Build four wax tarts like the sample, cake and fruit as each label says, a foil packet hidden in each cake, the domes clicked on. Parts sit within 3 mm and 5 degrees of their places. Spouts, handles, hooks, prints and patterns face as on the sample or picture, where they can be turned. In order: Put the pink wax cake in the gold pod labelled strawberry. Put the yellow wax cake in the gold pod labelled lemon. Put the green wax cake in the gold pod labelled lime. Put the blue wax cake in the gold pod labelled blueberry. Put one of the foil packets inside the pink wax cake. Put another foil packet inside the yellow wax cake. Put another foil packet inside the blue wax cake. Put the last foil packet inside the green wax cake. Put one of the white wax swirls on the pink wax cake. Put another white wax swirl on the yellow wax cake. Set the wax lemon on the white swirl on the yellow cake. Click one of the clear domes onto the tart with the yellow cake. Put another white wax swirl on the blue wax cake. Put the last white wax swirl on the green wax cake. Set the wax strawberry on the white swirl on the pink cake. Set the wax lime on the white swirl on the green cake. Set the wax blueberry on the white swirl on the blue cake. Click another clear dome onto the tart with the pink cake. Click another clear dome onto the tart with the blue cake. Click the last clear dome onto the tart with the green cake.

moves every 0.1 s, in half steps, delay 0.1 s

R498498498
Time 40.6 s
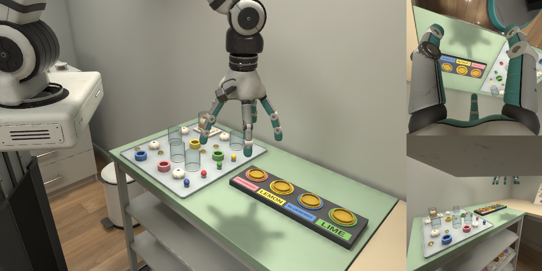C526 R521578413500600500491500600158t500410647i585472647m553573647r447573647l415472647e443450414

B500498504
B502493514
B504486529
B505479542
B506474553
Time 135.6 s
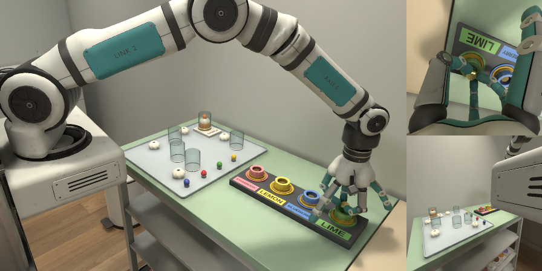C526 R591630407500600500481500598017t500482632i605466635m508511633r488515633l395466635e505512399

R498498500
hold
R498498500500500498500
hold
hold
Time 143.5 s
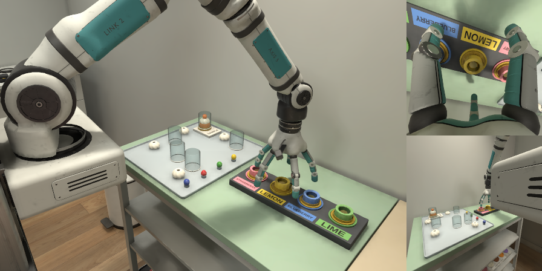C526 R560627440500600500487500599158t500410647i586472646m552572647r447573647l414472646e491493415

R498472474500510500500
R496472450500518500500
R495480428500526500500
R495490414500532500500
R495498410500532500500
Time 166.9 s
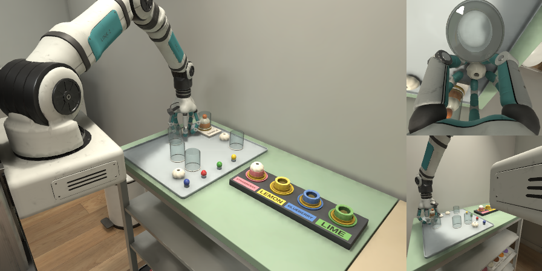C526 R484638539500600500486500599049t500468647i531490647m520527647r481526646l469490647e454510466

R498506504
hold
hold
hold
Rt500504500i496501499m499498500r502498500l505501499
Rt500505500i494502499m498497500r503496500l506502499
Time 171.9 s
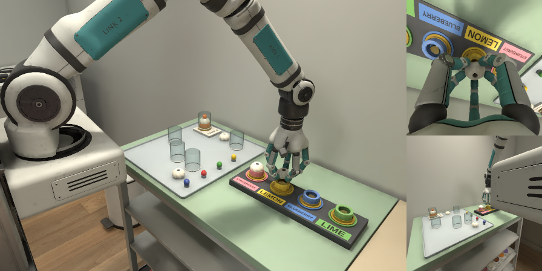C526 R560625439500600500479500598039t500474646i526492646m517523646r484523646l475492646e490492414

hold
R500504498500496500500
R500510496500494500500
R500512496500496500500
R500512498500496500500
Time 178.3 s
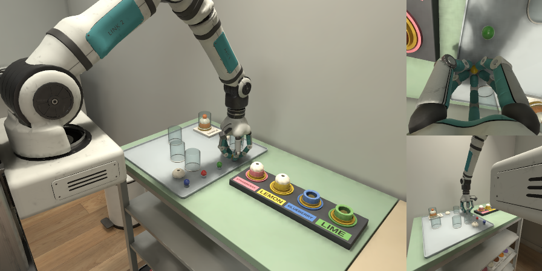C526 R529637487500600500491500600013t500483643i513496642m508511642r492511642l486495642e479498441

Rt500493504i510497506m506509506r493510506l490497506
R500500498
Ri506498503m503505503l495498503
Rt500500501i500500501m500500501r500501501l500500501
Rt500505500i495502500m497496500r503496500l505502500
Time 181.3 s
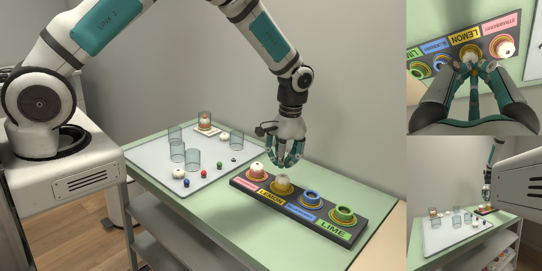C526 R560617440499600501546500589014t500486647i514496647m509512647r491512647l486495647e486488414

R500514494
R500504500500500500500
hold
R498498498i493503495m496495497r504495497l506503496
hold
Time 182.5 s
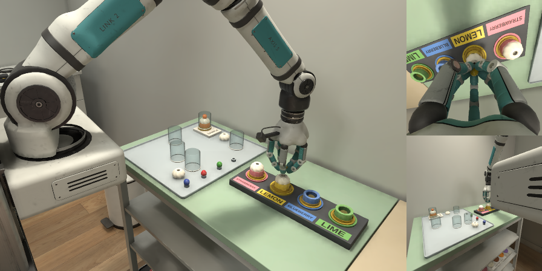C526 R560619439500600500547500588014t500486647i514496647m509512647r491513647l485496647e488489413

R496510498
R496514498
R498514498
R498512498
R500510498
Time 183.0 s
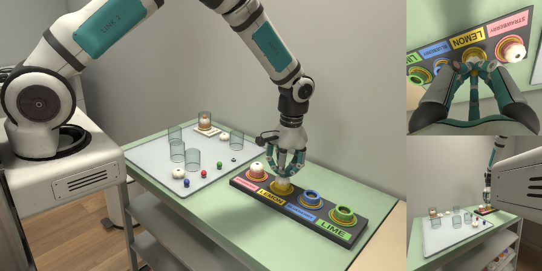C526 R560623439500600500547500588014t500486647i514496646m509512647r491513647l485496647e489491414

R500506500t500504497i493502497
hold
R498498498
hold
Rt500503499i495502498m497496498r503496498l505502498
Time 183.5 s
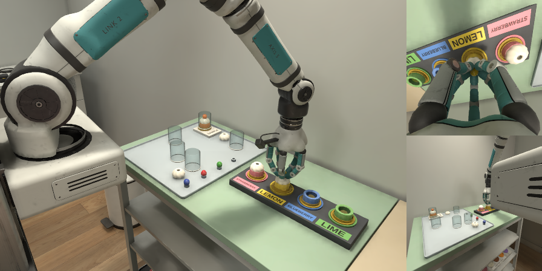C526 R560624439500600500547500588014t500486646i514496647m509512647r491512647l485496646e490492414

Rt500501499i498501499m499499499r501499499l502501499
Rt500499500i501500500m500501500r500501500l499500500
hold
Rt500499500m501501500r500501500l499500500
Rt500499500i501499500r499501500l499500500
Rt500497500i503499500m502502500r498502500l497499500
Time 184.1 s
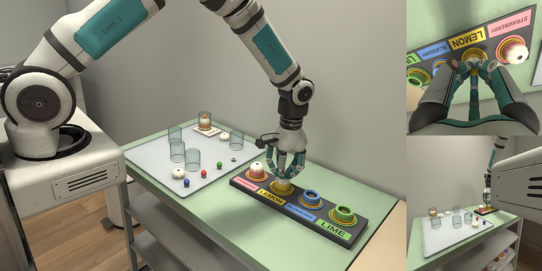C526 R560624439500600500547500588017t500484646i515496647m510514647r490514647l484495647e490492414

Rt500493500i508497499m504505499r496505499l494498499
Rt500490500i510497499m506508499r495507499l491497499
Rt500488501i512496500m507509500r494509500l489496500
Rt500488500i512496500m507510500r493510500l488496500
Rt500488500i512496500m507510500r493510500l488496500
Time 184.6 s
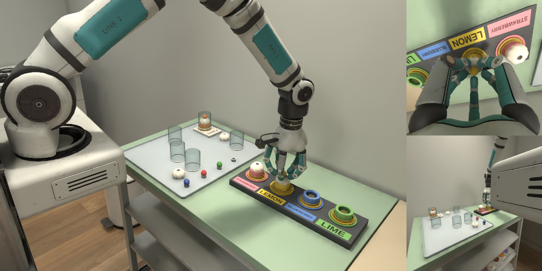C526 R560624439500600500547500588034t500474646i524492646m515520646r485520646l476493646e490492414

Rt500488500i512496500m507510500r493510500l488496500
Rt500492500
hold
hold
Rr499501500
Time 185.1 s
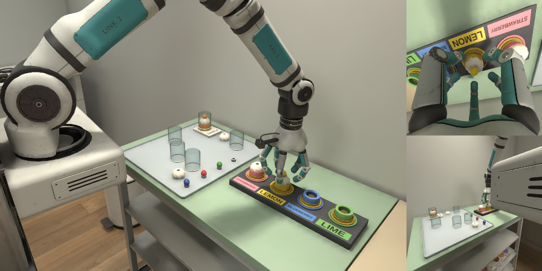C526 R560624439500600500547500588065t500459646i539488647m524533647r476533647l461488646e490492414

hold
R498496500
R496480500
R490464504
R466460518
R440466531
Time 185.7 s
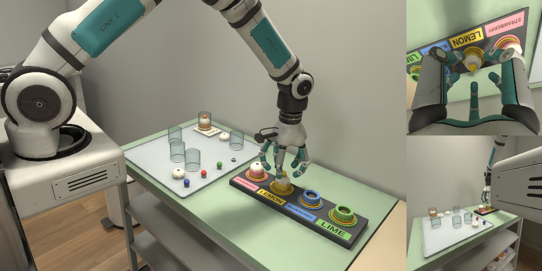C526 R558619440500600500547500588065t500459646i539487647m524533647r476533647l461488646e488489414

R422476543
R412488547
R408496549
R410500549
R410500547
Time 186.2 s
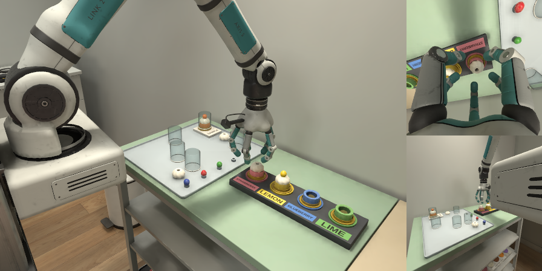C526 R533615454500600500547500588065t500459646i539487647m524533647r476533647l461488646e473478419

R410498547
R410498549
R410500549
R410502547
R412504545
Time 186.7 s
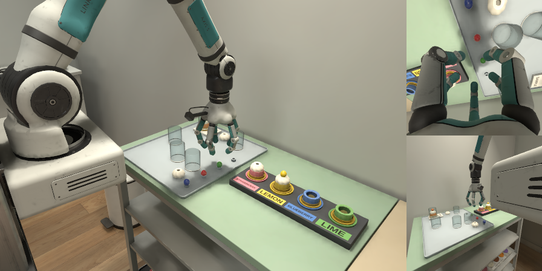C526 R511616467500600500547500588065t500459646i539487647m524533647r476533647l461488646e463474424

R420508543
R430512535
R454516524
R476518510
R490512502
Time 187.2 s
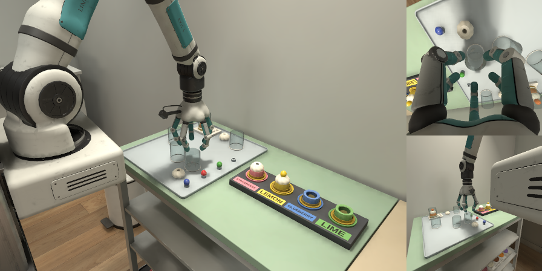C526 R493619476500600500547500588065t500459646i539487647m524533647r476533647l461488646e456474430

hold
hold
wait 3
R502498498
hold
hold
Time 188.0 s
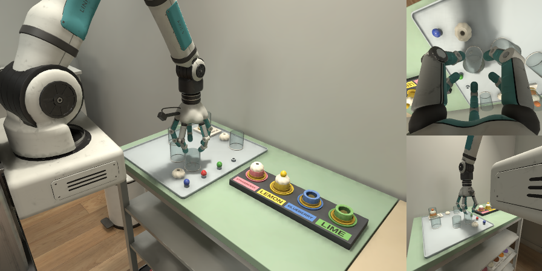C526 R493620477500600500547500588065t500459646i539487647m524533647r476533647l461488646e456474431

R500498496
hold
R500500498
R500510498
R500522498
R500534496
R498538496
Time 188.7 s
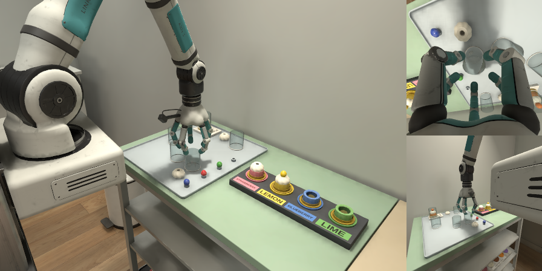C526 R493623477500600500547500588065t500459646i539487647m524533647r476533647l461488646e457476432

R498532498
R500522498
R500510496
hold
hold
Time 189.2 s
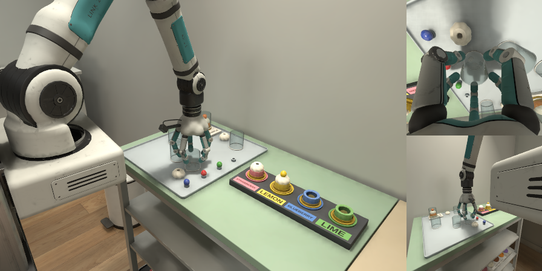C526 R493631477500600500547500588065t500459646i539487647m524533647r476533647l461488646e461480436

Rt500503500i497501500m498497500r502497500l503500500
Rt500504500i495501500m497496500r503496500l504501500
Rt500504500
Rt500504500i495501500m497496500r503496500l504501500
Rt500504500i495502500m497496500r503496500l504501500
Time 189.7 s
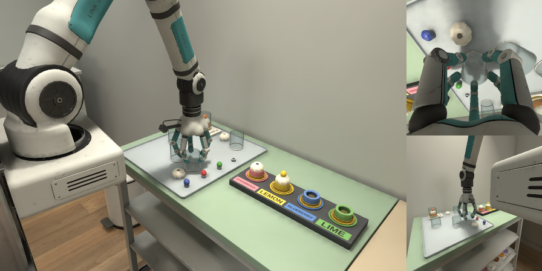C526 R493631477500600500547500588056t500464646i535488647m521529647r479529647l465489646e461480436

Rt500504500i495502500m497496500r503496500
Rt500502500i495502500m499499500r501499500l504501500
Ri497501499m498497499r502497499l502501500
Rt500505498i493503497m495493497r505493497l507503498
Rt500508497i488504495m492489495r508489495l511504496
R502490496t500509497i488504495l512504495
R506472496t500508497
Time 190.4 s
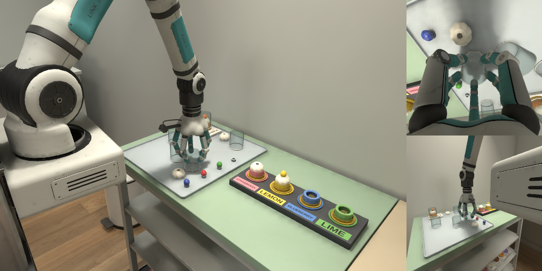C526 R493631476500600500547500588050t500466646i531490646m519526646r480527646l467489646e460480436

R522458486
R546454470
R568454461
R580458455
R584464451
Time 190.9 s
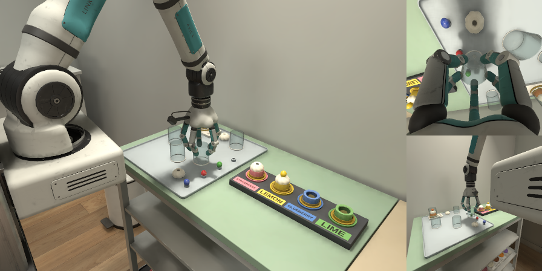C526 R505620470500600501547500588049t500467646i531490646m519526646r481527646l468489646e462475426

R587470449
R589472449
R589474449
R589474449
R589474449
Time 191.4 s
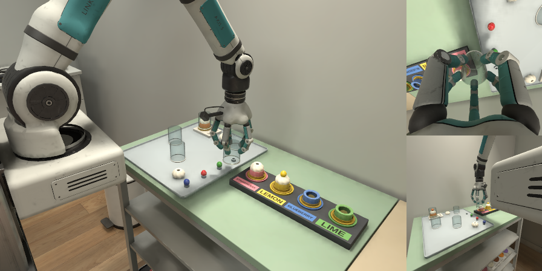C526 R529612457499600500547500588049t500467646i531490646m518526646r481527646l468489646e470476418

R589476449
R589478449
R584482451
R576486455
R560494465
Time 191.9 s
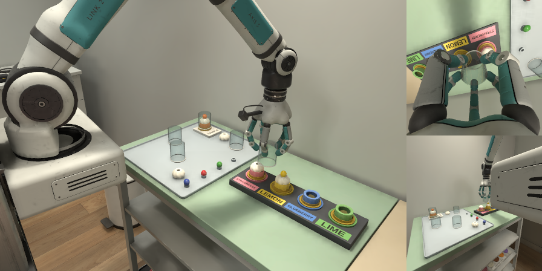C526 R551607445499600500547500588049t500467646i531490646m518526646r481527646l468489646e478480413

R536504476
R516508488
R504504496
hold
hold
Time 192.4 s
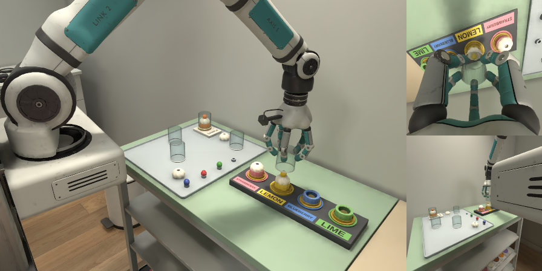C526 R560608439500600500547500588049t500467646i531490646m518526646r481527646l468489646e483484412

hold
hold
hold
R498498500
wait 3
R498514498
R498530498
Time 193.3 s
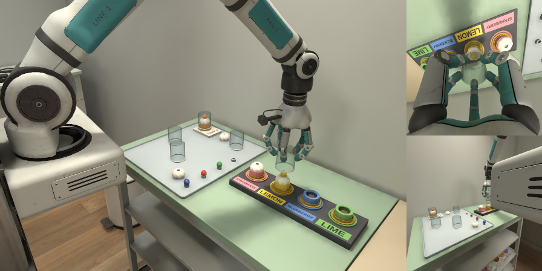C526 R560608439500600500547500588049t500467646i531490646m518526646r481527646l468489646e483484412

R498544498
R498548500
R498546500
R500538498
R500526498i488503495l510505496
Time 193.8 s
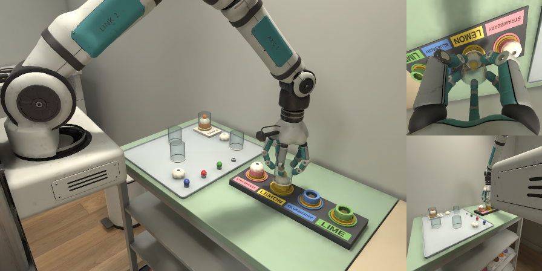C526 R560621439500600500547500588049t500467646i531490646m519526646r481527646l468489646e489490414

R498514498
R498508498
R498508498
R498506498
hold
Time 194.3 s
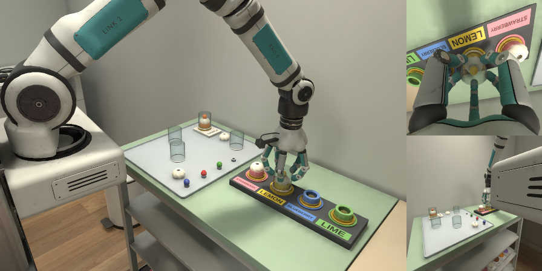C526 R560624439500600500547500588050t500467646i531490646m519526646r481527646l467490646e490492414

hold
R498506498
R498514500
R498520498
R498524498
R498522498i489504496l511503497
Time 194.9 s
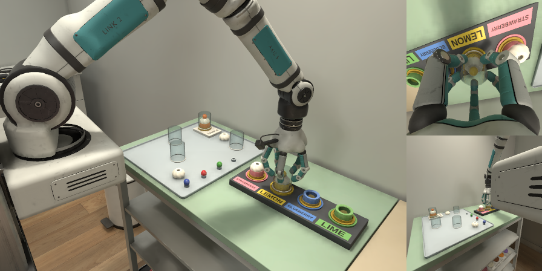C526 R560625439500600500547500588050t500467646i531489646m519526646r481527646l468490646e490493414

hold
R496514498
R496508498
R498502498
R496498498
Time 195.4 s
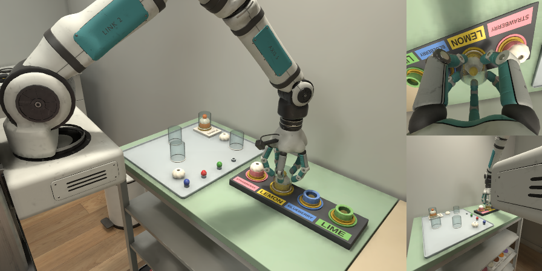C526 R560625440500600500547500588050t500466646i531489646m519526646r481527646l468489646e490493414

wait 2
Rt500506498i491503497m495493497r506493497l508503497
R498500498t500502499i497501499m498497499r502497499l503501499
Rt500499500i501500500m501500500r500501500l499500500
hold
Rt500499500i501500500m500501500r500501500l499500500
Rt500499500m500501500r499500500
Rt500497500i503499500m501502500r498502500l498499500
R498498498i502499500m502502500l497499500
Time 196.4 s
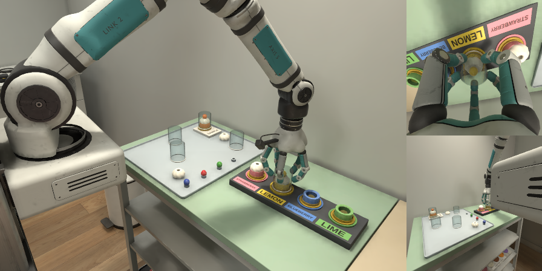C526 R560625439500600500547500588054t500464646i533489646m520528646r479529647l466489646e490492414

Rt500499500l498499500
Ri502499500m502502500r499502500
Rt500499500m501502500
Ri502500500
R500496500
R500480500
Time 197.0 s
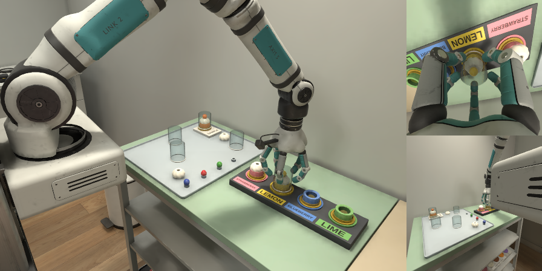C526 R560625439500600500547500588061t500461646i536488646m523531647r477531647l463488646e490492414

R498462500
R496446506
R492442518500498500500
R482460544500494500500
R469486570500492500500
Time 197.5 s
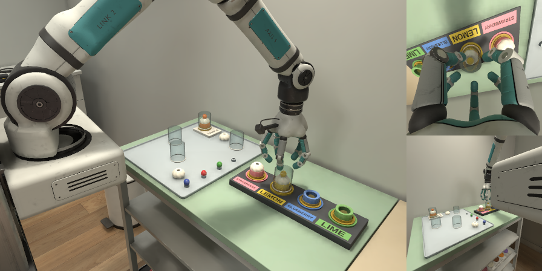C526 R559613443500600500546500589061t500461646i537488646m523531647r477531647l463488646e485487414

R463500588500490500500
R461502592500490500500
R461500594500490500500
R461500594500488500500
R461502592502488500500
